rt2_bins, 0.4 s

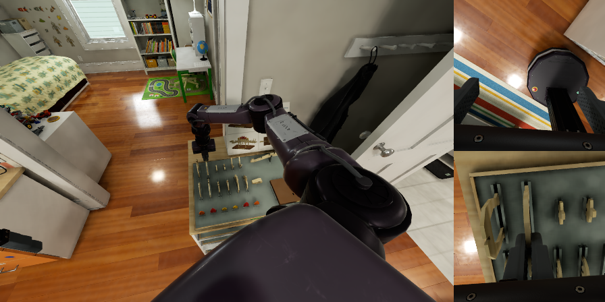R 585 -295 948, 0 0 -100, -49 -87 0, 4. L 421 277 1220, 0 0 -100, 0 -100 0, 110. Base. Head -40 48. Camera 118 -50 1587, 51 -43 -75, -64 -77 0

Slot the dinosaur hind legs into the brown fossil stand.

0 94 99 174 132 126 127 255 128 128 128 128 128 128 0 128 128 128 128 128
